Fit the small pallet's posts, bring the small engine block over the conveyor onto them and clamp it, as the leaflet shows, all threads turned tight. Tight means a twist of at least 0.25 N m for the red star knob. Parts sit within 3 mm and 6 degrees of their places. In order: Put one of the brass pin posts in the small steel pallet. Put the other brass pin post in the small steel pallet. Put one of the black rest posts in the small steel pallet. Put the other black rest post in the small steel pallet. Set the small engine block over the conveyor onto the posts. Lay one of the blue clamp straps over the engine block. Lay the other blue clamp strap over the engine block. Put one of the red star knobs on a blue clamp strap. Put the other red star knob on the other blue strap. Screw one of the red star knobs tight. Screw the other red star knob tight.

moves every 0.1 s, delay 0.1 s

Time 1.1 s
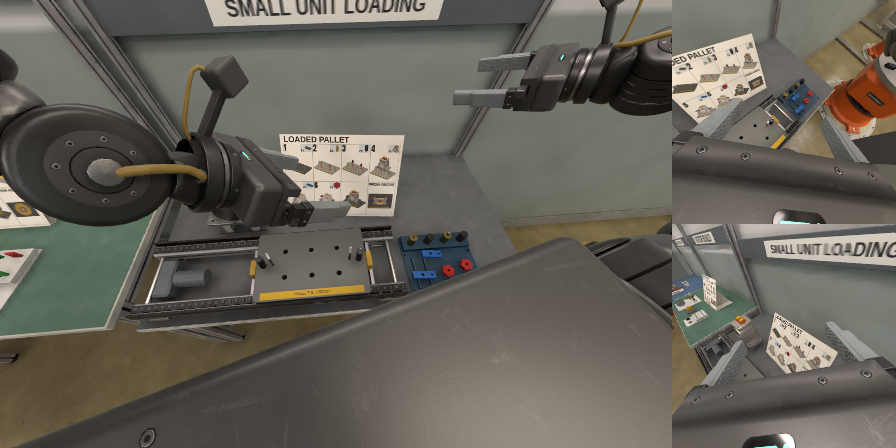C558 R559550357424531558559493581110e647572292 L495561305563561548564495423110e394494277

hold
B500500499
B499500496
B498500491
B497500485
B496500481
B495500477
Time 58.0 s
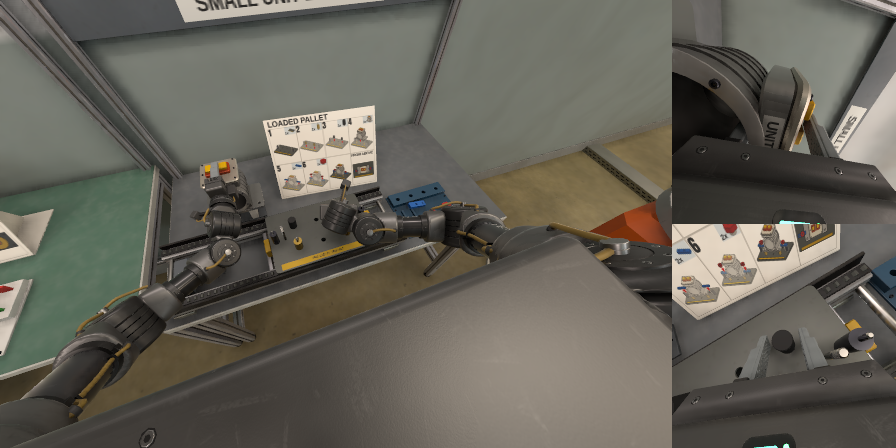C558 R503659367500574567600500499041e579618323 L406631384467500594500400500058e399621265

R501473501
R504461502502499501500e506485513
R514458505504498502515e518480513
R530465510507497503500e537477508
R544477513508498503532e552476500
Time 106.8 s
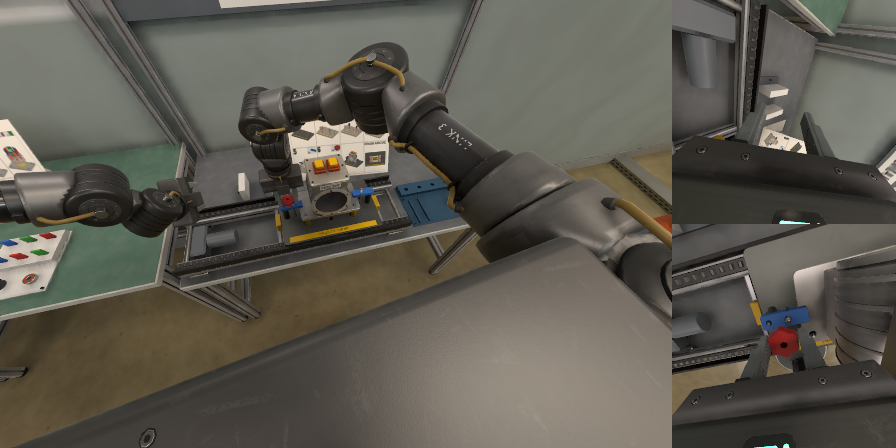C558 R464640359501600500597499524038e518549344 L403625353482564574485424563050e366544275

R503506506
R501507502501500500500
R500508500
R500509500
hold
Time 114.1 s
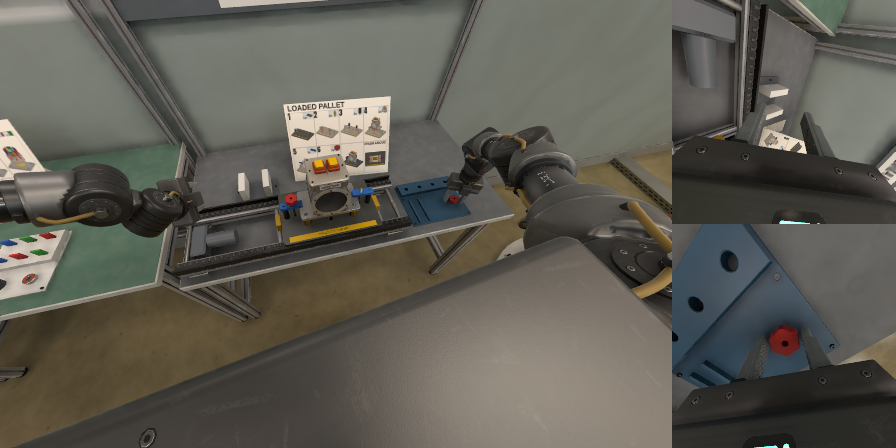C558 R620682394500600500597500476039e599580340 L403625353482564574485424563050e366544275

hold
hold
R500500499
hold
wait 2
R500490500 L506501501498499499500
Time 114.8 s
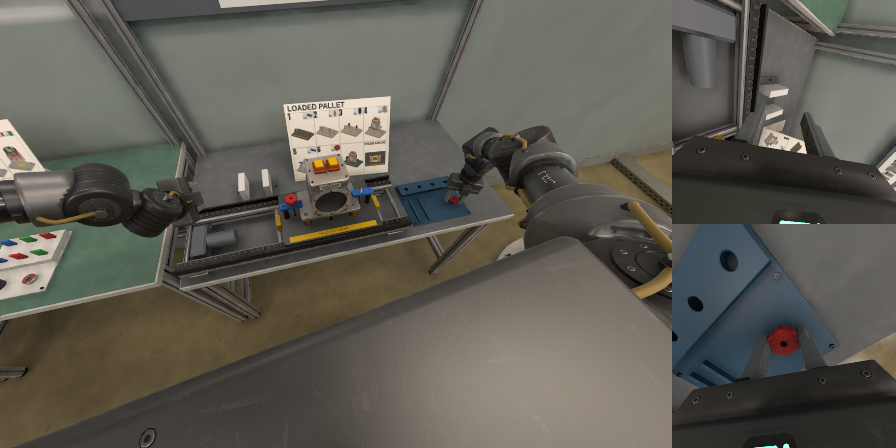C558 R620682393500600500597500476038e599580340 L403625353482564574485424563050e366544275

R499480500499500500500 L514502503494498497500
R495466499498499500500 L525503505489496496500
R489457498498497501500 L532504505486495495500
R484450497499496501500 L535504505484493493500
R479447495499495501500 L535504504484491492500
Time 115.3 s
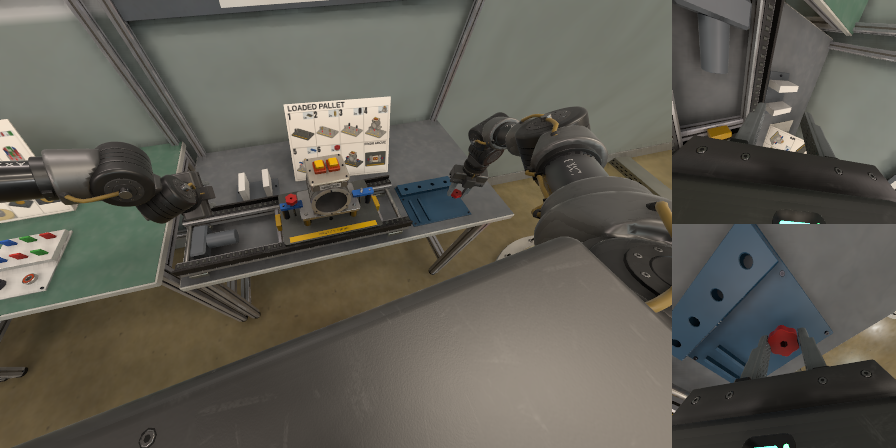C558 R618670393500600499597499478038e607568340 L411626355483574565478433571050e375542285

R473448495500494501500 L534504503485489492500e539493527
R467451495500493502500 L533504503486487491500
R461459494501492502500 L531503504488486491500
R456465493501491502500e505476497 L531503505489486491500
R450473491501490502500 L530503504490485491500
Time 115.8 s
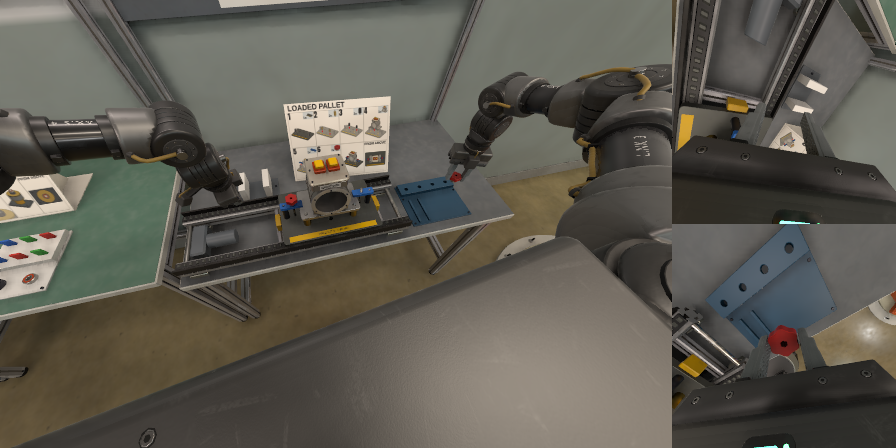C558 R604646391498600500599502489038e616550336 L428628357485590541455457578050e393540298

R447481489500490501500 L528503504491484491500
R445489487500491501500 L525503504492484492500
R444493487500491500500 L525501504493483492500
R445497486499492500500 L524501503493483492500e527499509
R445499486499492500500 L523501503493483493500e530490508
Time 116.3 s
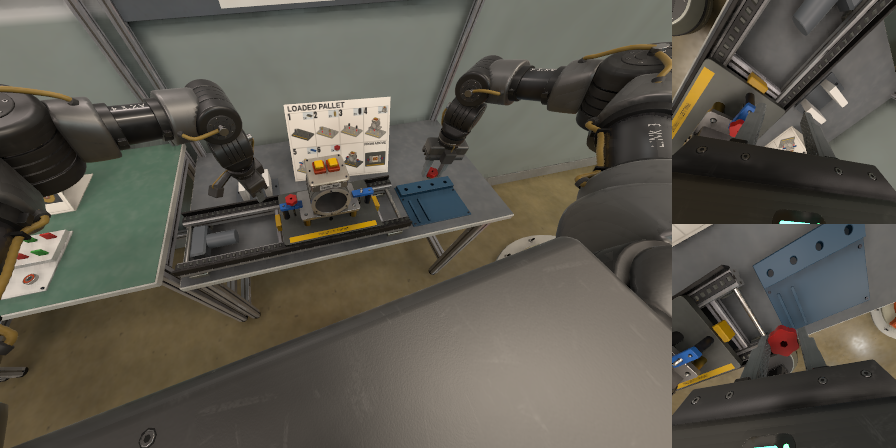C558 R578637385497600501600503505038e613545339 L442630359490597523429477567050e407543304

R445500485499493500500 L522500503493483494500e530491507
R445500485500494499500e466496517 L522500502494482494500e527498506
R445500485500495498500 L522502502494482494500e526500505
R445499486500495498500 L521504502494482494500e527505505
R447500487500495499500 L522508503494483494500e523511505
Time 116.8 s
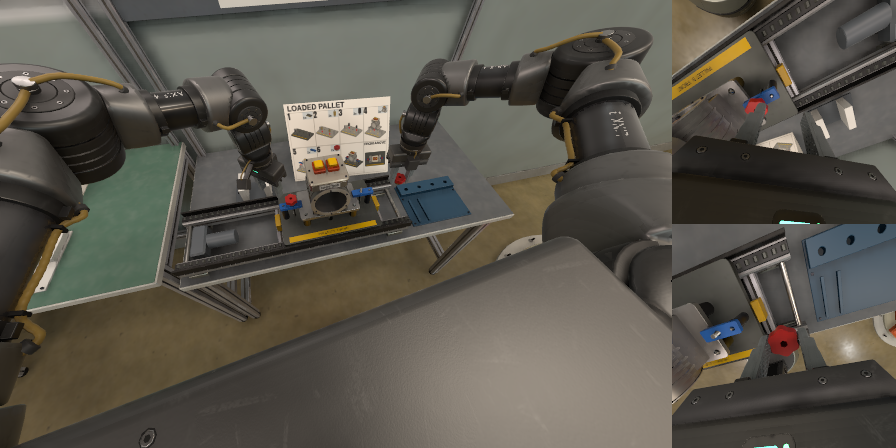C558 R550637378499600500599501517038e597544347 L454630361497600509410493543050e422541308

R453500489500495499500 L522512503496484494500
R464502491 L518513504497488495500
R475501494500498500500 L514512503498492496500
R486500496 L508508502500496497500
R493499498 L504505500500498498500
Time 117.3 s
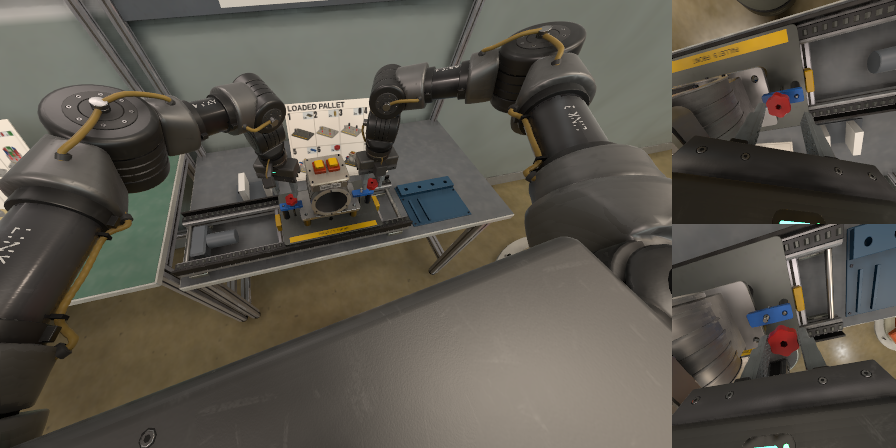C558 R529637373501600500597499523038e580544352 L464635362505600502402505520050e432548310

R497499499 L501501500
L501501500
hold
R500500500
hold
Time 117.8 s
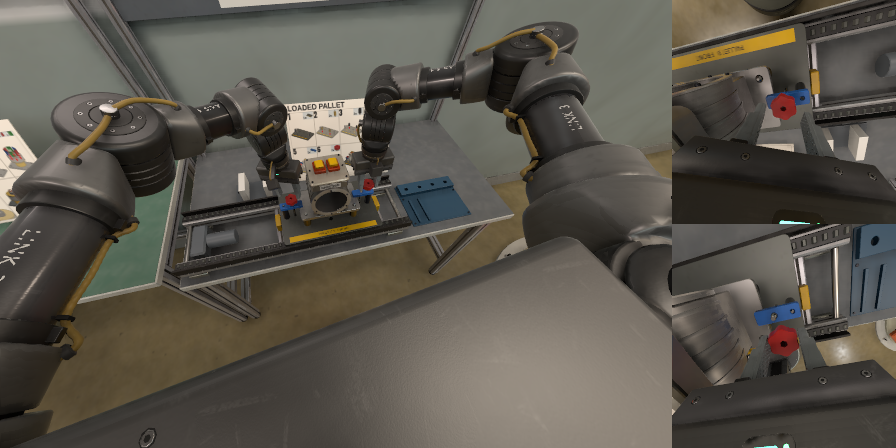C558 R527637372500600500597500524038e578544352 L465637363507600502402506518050e433549310

hold
R496503504 L500507499
R492507508 L501515499
R490510510 L501520500
R491511510 L501518501
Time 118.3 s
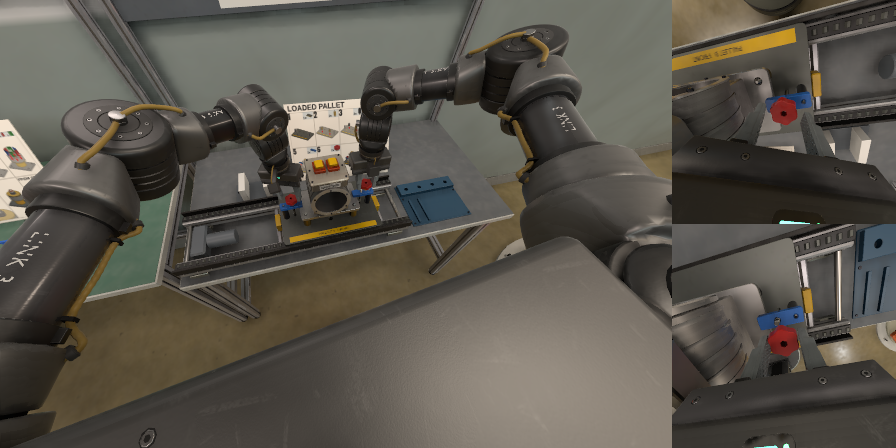C558 R524639375500600500597500524038e576545353 L465641363507600501402506518050e433551310

R495509506 L501511500
R498508502
R500508499
R501508499
R500505500
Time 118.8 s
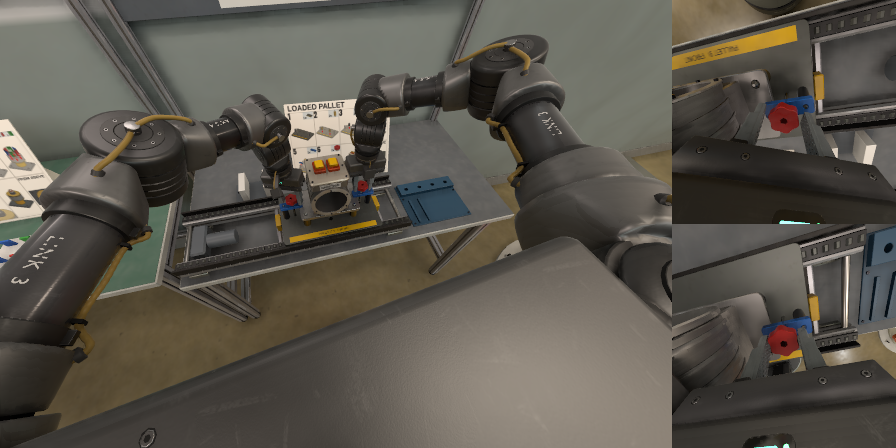C558 R523644377500600500597500524038e572549353 L466644363507600502402506518050e434555310

hold
L500500500500499500460
L500500500500499500460
L500500500500500500460
L500500500500500500460
hold
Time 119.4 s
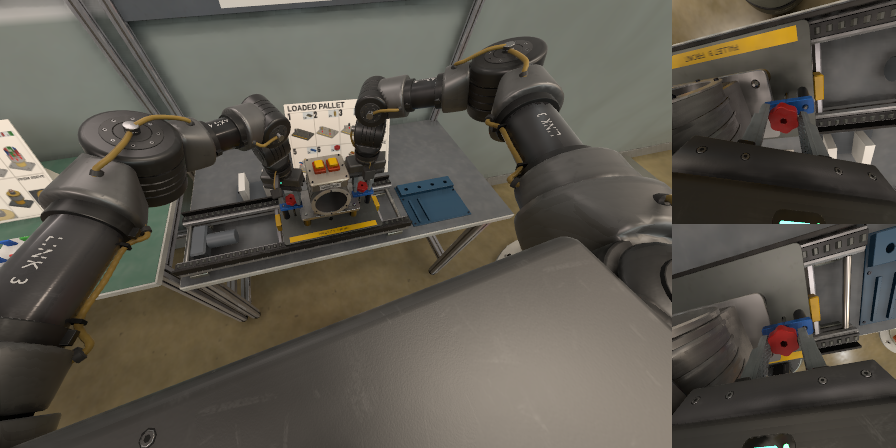C558 R523644377500600500597500524038e572549353 L466644363507600502402506517039e434555310

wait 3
R500502500499506503500 L500500500500507500500
R499502501498515507500 L500500500501516500500
R499502501497532506500 L500500501502532500500
R499501501497547505500 L500500501504548501500
R499501501496555503500 L500500501505557501500e500484500
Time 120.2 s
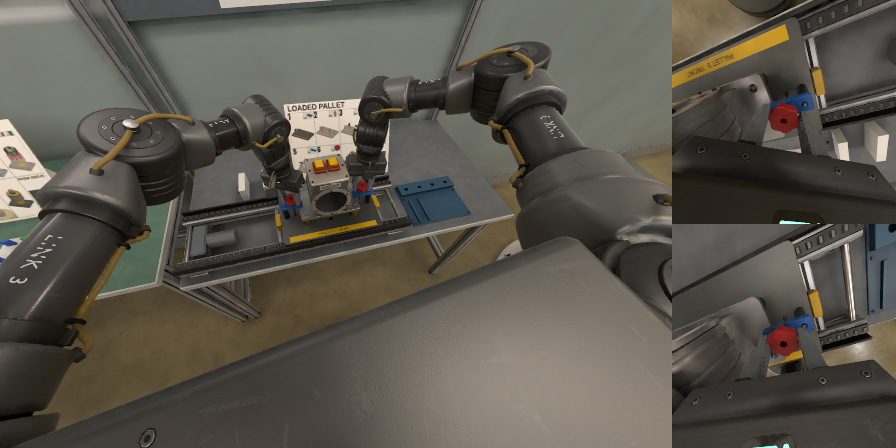C558 R522644377497600499600503503039e575551353 L466644363507600501408506539039e434554310

R499501501496557502500e507508498 L500500500505559502500
R500501501497558502500e505502499 L500500500505559502500e501493500
R500501501497557501500 L500500500505559502500e500500501
R500501501497557500500e503503499 L500500500505559502500e500501501
R501501500496557499500e500499500 L500500500506559501500e497498500
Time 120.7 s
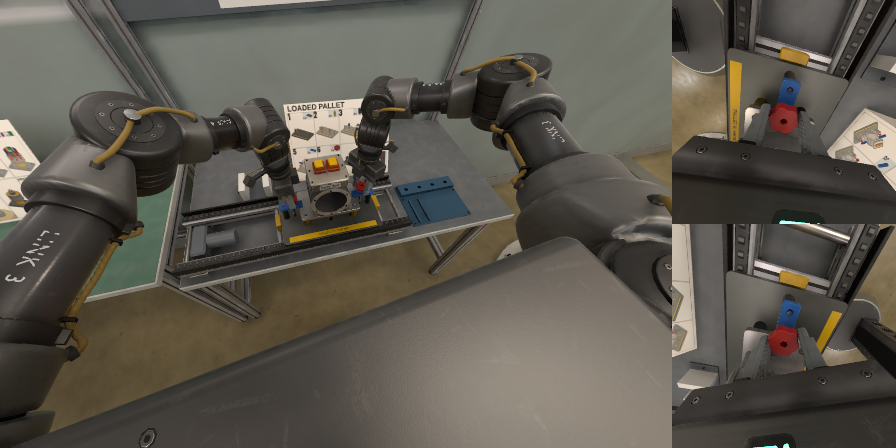C558 R522644377494600499558503419039e577554352 L465644362508600501485501599039e435549310

R501501500495557499500 L501500500506558501500e496499501
R501501500495558499500e499499500 L501500500507559500500e493499500
R501500499495557499500 L501499500507559500500e492499501
R501500499494557499500e496497501 L501499499506559499500e492497500
R501500499493557500500e497499501 L500499499506559499500e489499500
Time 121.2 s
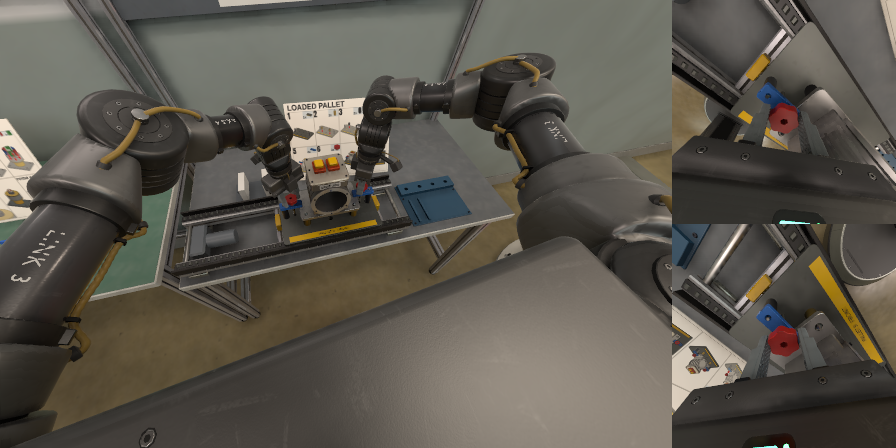C558 R522645377493600501464499407039e578554352 L465645362505600500577496564039e437549310

R500500499493557500500 L500499499505558498500e489500501
R500500499494557501500 L500499499505559498500e489498500
R500500498495554502500 L500499499504555498500e491497500
R500500498496535502500 L500499499502536499500
R499500498497515503500 L499499499501515499500
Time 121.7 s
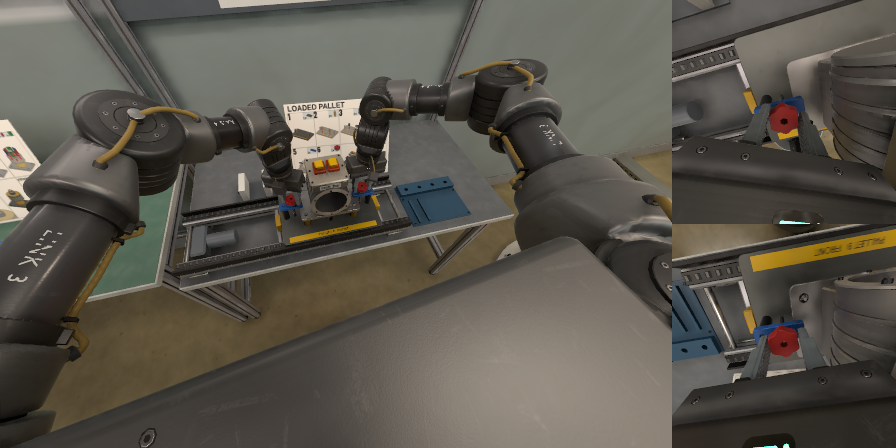C558 R522645377496600500403496478039e577556352 L466645363506600502595495468039e436549310

hold
hold
R499500498499493503510 L499499499499493499510
R499500498500485503508 L499499499499484499508
R499500498501469503500 L499499499497467499500
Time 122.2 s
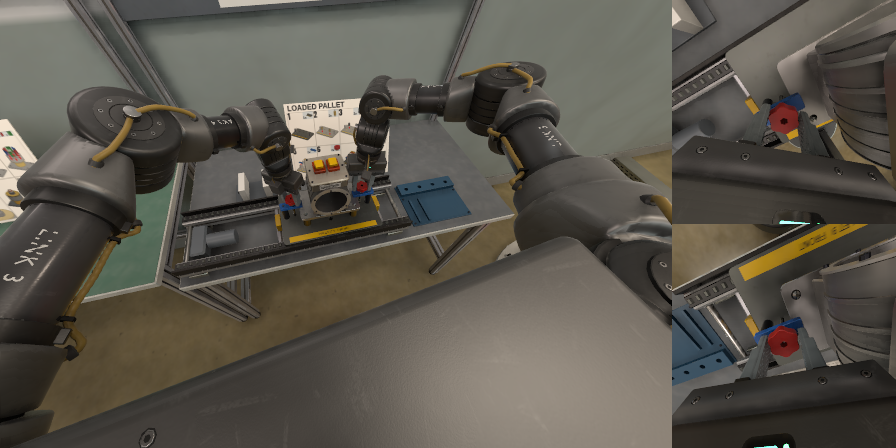C558 R522645377496600499401496488039e576557352 L465644363506600502591495458039e435548310

R499499499502455503500 L499500499496451499500
R499499500503447502500e499489501 L500500500496442499500
R500500501503447502500 L500500500496441499500
R499500500503446502500 L500500500496441499500
R500500500504446501500 L500501499496442499500
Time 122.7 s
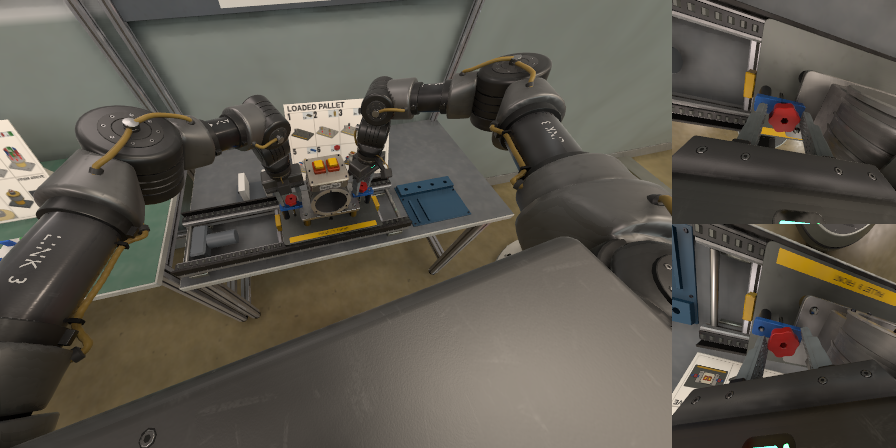C558 R522645377494600498435495424047e577553352 L465645363507600502593493537047e434554310

R500499500504446501500e497488501 L500500499496441499500
R500499499503446501500 L500500500496441499500e500503499
R500499500503447501500 L500500500496442499500e501496500
R499499500504447501500 L500499500496442499500
R500500500504446501500 L500500499496441498500e498502501
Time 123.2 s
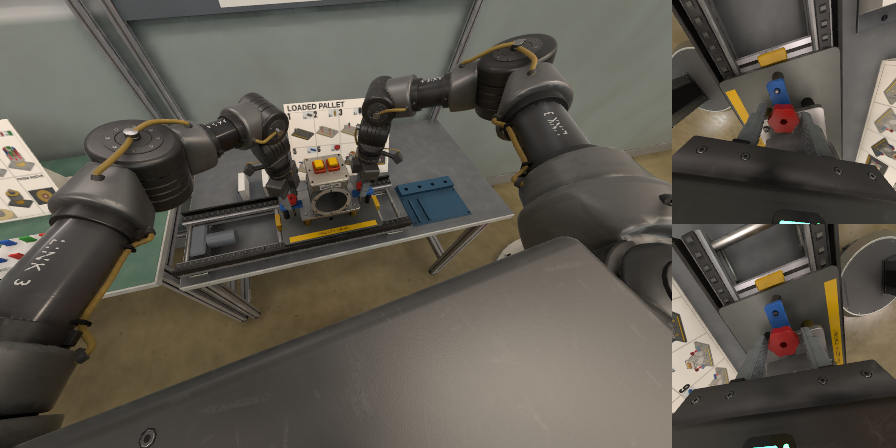C558 R522644377493600498523499403047e575548353 L465644363507600502516497599047e434557309

R500500500504446501500 L500500499496441498500e498499501
R500500500504446501500 L500499500496441499500e500497500
R500500499504446501500 L500500500495441499500e503499500
R500499500503447501500 L501500500496442499500e501500500
R500499500503447501500e498496500 L500499500496441499500e500499501
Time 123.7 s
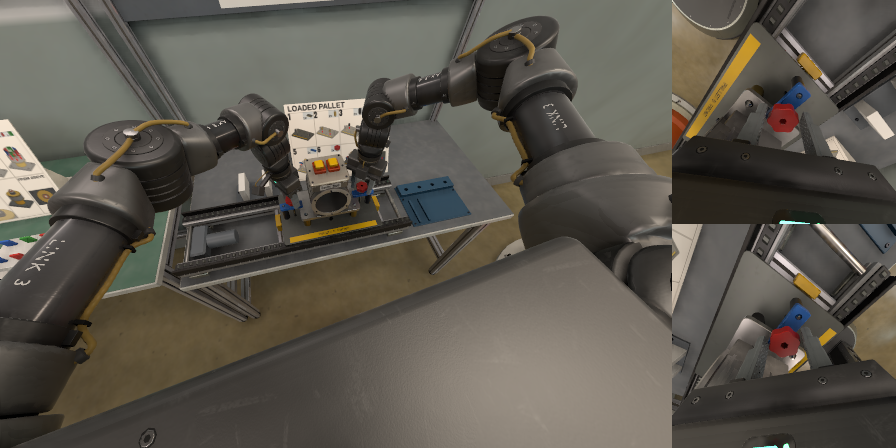C558 R522645377493600499592506462047e573543353 L465644363507600502424504564047e434557310

R500500500504447501500 L500500499496441499500e499501499
R500500499504447501500e502502500 L499500500496446499460e501500500
R500499500504446501500 L500500500498470499460
R500500500503450501460e502503500 L500500500500500500460
R500500500502473500460 L500500500502529500460
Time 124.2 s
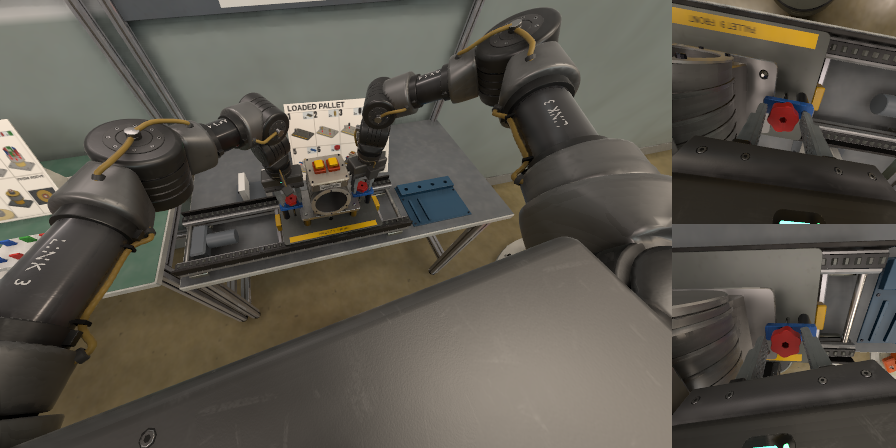C558 R522644377493600499585506553047e572541353 L465644363507600502402507481042e434557310

R500500500500501500460 L499500500503548501490
R499500499498528500490 L499500500504558501490
R499500499497544499490 L499500500505559501490
R499500499496552499490 L499500500505559501500e500483500
R499500499496554500500 L499500500505559502500
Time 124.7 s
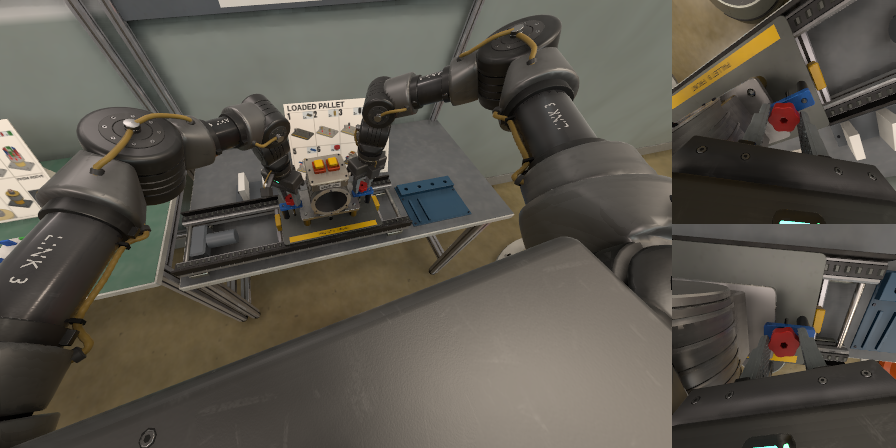C558 R522644377494600499589506545039e573544353 L465644363508600501417506555039e434553310

R499500499496555500500 L499500500505559502500e503490501
R499500499496555500500 L499500500506559502500e499497500
R499500499496555500500 L499499500506559502500e499498501
R499500499496555500500 L499499500506559501500e498498501
R499500499496555500500 L499499500507559501500e495498500
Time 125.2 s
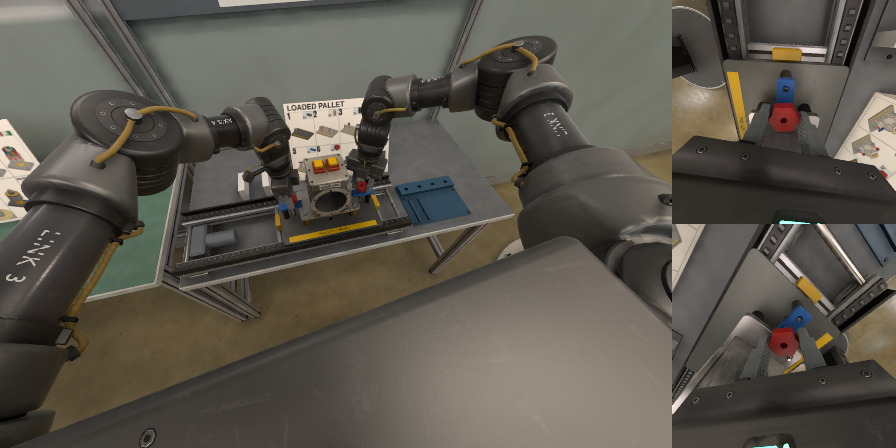C558 R522645376494600499589505454039e576550352 L465645362507600500504500600039e436549309

R499500499496554499500 L499499500507559500500e492499501
R499500499496554499500 L499499500507559500500e491500500
R499500499495553499500e498505501 L499499500507559499500
R499499499495554499500 L499499500506559499500e491496500
R499499499495554499500e497502500 L499499500505559498500e490499500
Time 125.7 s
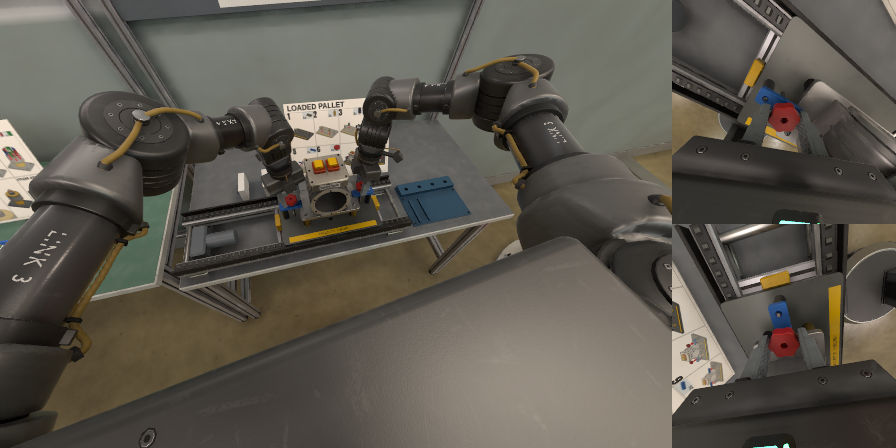C558 R522645377493600500514501401038e578554352 L465645362505600500588496547039e437549310

R499499499494553499500e497498502 L499499500505558498500e490502500
R498499499494553500500 L499499500504555498500e492500499
R498499499494554500500e497501501 L499499500503535498500
R498499499494554501500e498498501 L499499500501515499500
R498499499494554502500
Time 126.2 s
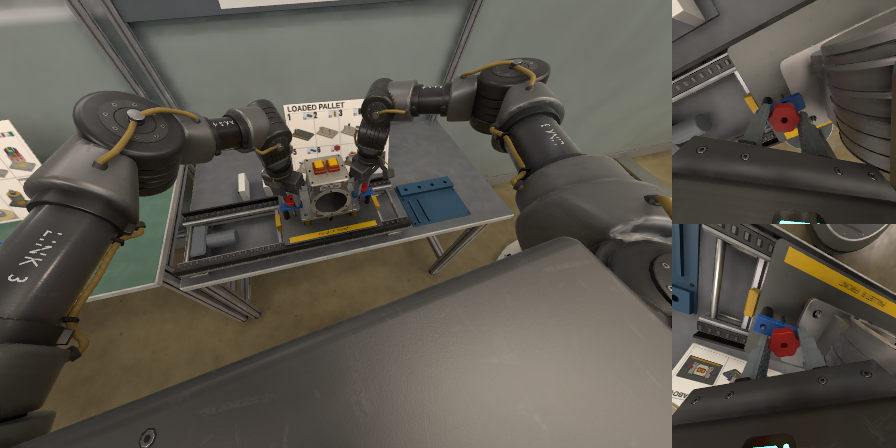C558 R522645377495600501428497430038e577555353 L465645363506600502591495458039e435549310

R498499499495550502500
R498499499496533503500
R498499499497514503500
R498499499499503503500
hold
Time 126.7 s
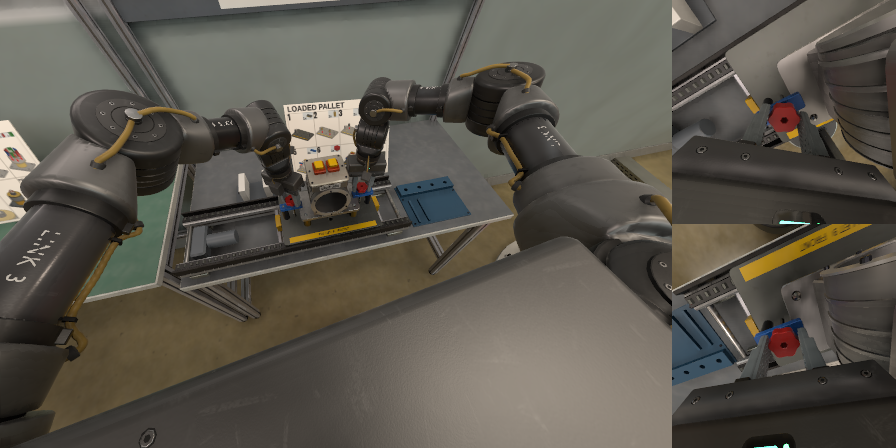C558 R522645377496600499401496490038e576557352 L465645362506600502589495456039e435549310

hold
hold
R498499499500493503510 L499499500500493499510
R498499499500485503508e505495499 L499499500499484499508
R498499499501469503500 L499499500498466499500
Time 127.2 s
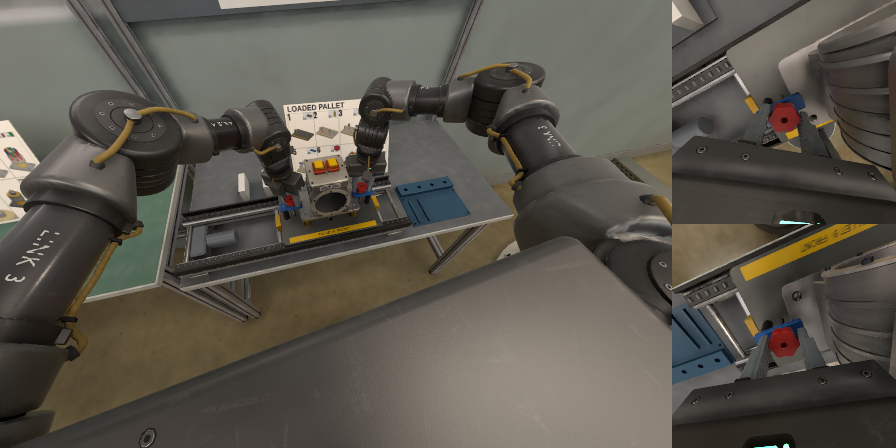C558 R522645377495600499401495485044e576557352 L465645362506600502592495461039e435549310

R501500499503455502500 L499499500496451498500
R500500500503448502500 L499499500495442497500
R500500500503447501500e497490501 L499499500496440497500
R499499500504446501500 L499500499496440497500
R499499499504445501500 L500500499496441498500
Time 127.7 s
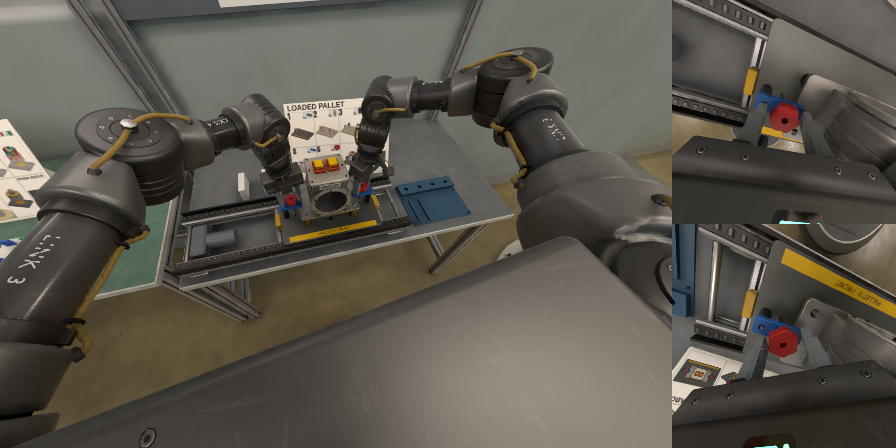C558 R522645377494600498442495419046e576552353 L465644363506600502588493546047e434554310

R501500499504446501500e497489500 L500500499495441498500e501508500
R501500500503446501500 L501500499495441499500e503502500
R501500500503446501500 L501500499496441499500e500499501
R499500500504447501500 L501500500496441499500e501499500
R499499500504446501500 L500500500496441499500e501499499
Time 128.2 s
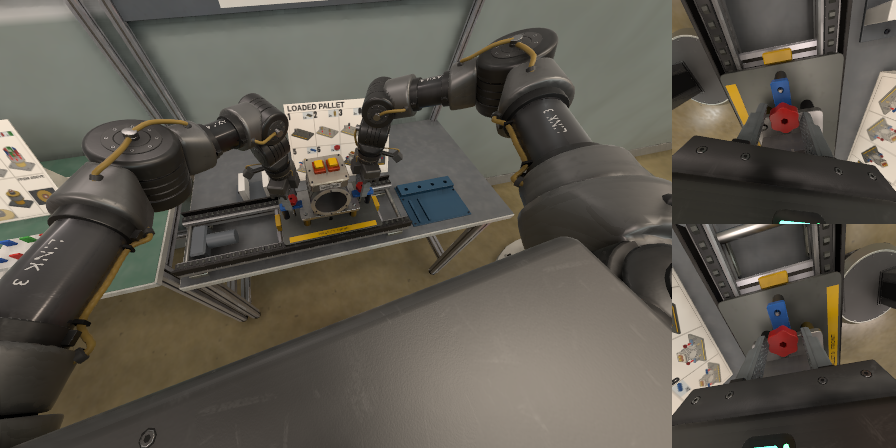C558 R522645376494600498532500405046e574547353 L465644362507600502505498600047e433557309

R500499500504446501500 L500500500496441499500
R501500500504446501500 L500500500496441499500e500499499
R500500500503446501500 L500500499496440498500
R500500500503447501500e498497500 L500499500496441499500e500498499
R499499500504446501500e501501500 L500500499495441498500e501499500
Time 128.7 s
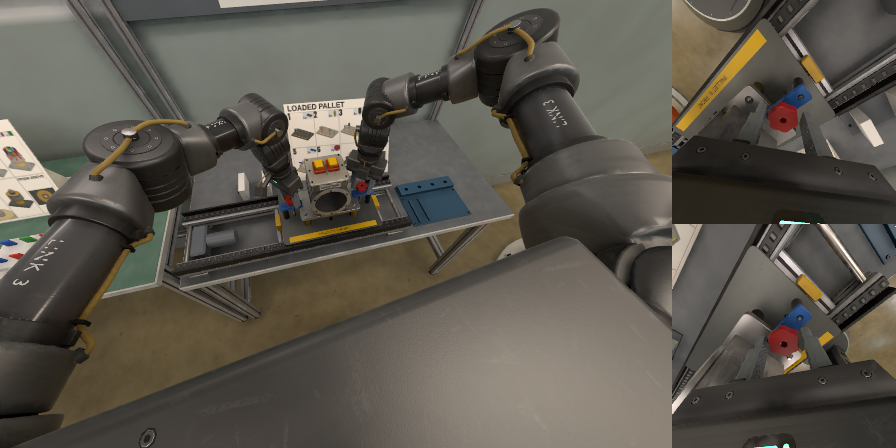C558 R522645377493600498596506471046e572542353 L465644362507600502417505555047e433558309

R500500499504446501500 L499499500496442499500e501499501
R501500500504446501500e499498500 L500500500496446499460e500501499
R500499500504446501500e501500500 L500500500498469499460
R500500500503451501460 L500500500500499500460
R500500500501474500460 L499499499502529501460
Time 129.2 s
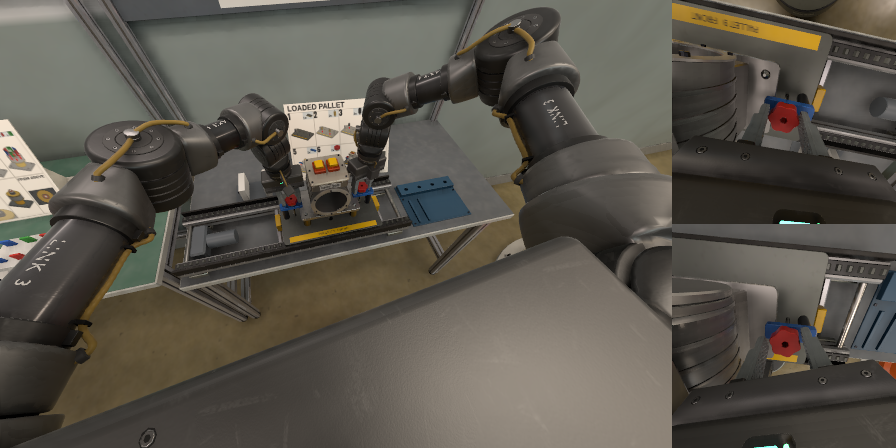C558 R522645376493600499579506560046e572542353 L465645362507600502402507480039e434558309

R499500500500501500460 L499499499504549501500
R498499499498528500490 L499499499504558501500
R498499499497545500490 L499499499504560501500e502483502
R498499499496553499490 L499499500505560502500
R498499499496555500500 L499499500505560502500
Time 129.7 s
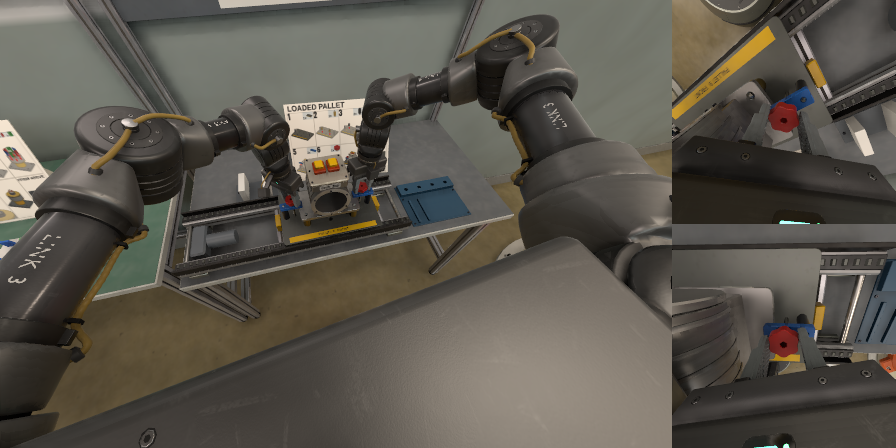C558 R522645376494600499593506537039e573543353 L465645362508600501422506562039e434553310

R498499499496555500500 L499499499505559502500e502491499
R498499499496555500500 L499499499505559502500e501495501
R498499499496555500500 L499499500506559502500e499499500
R499499499497555500500 L499499500506560501500e498500501
R499499499497554499500 L499499500507559501500e495498500
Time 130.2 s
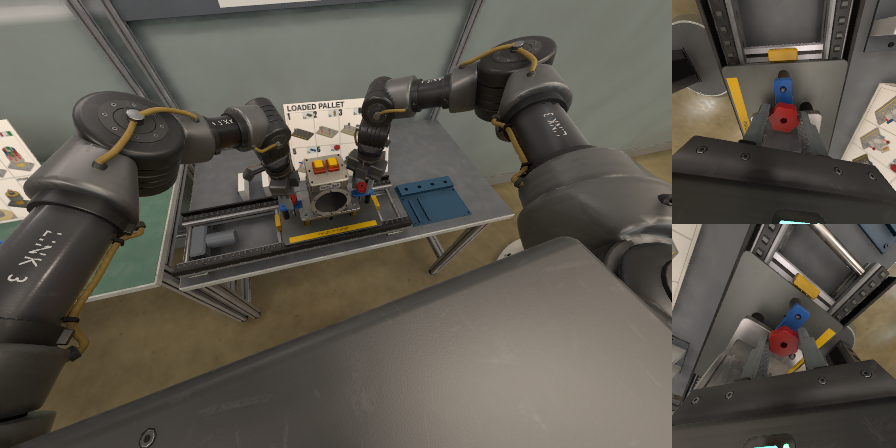C558 R522645376494600498584505446039e575549352 L465645362507600500514499599038e435549309

R499499499496555499500 L499499500507559501500e495497500
R499499499495554499500 L499499500507559500500e493496500
R499499499495553499500 L499499500507559499500e489497500
R499499499495554499500e499506500 L499499500506560498500e489499500
R499499499495555499500e498500500 L499499500506560498500e487500500
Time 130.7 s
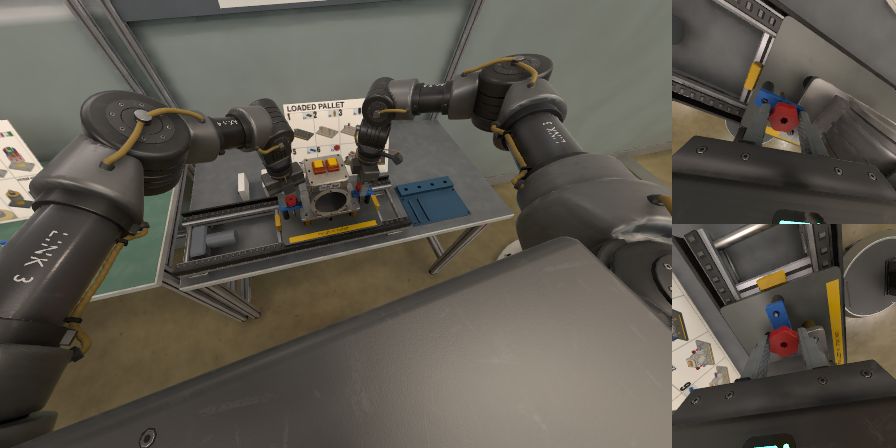C558 R522645377493600500505500400038e577554352 L465645362505600500592496538039e437549310

R499499498494554499500 L499499500505559498500e490498500
R499499498494554500500e498499500 L499499499504555498500e491497499
R499499498494554500500e498498500 L499499499503536498500
R499499498494553501500 L499499499501514498500
R499499498494554502500
